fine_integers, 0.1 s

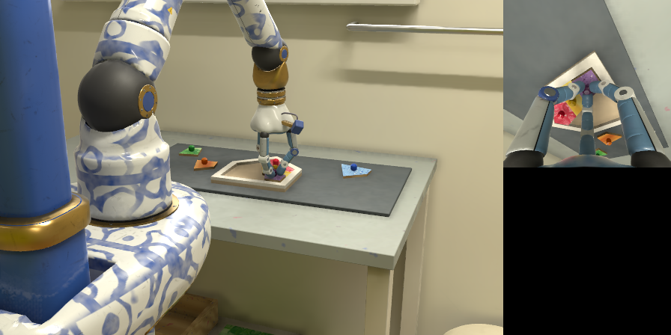R 504 -69 822, 4 -2 -100, -44 90 -3, 9, tips 0 -13 147, 11 6 146, -10 7 146. Base. Camera -668 -524 1240, 87 38 -31, 39 -92 -1
50371,-6917,82180,-7016,30278,-389,883,0,-1250,14673,1063,634,14605,-1039,670,14632,0,0,0

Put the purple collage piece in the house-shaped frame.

50303,-6977,81856,-7018,30271,-393,0,0,433,13779,-750,-634,13311,860,-708,13243,5,13,0
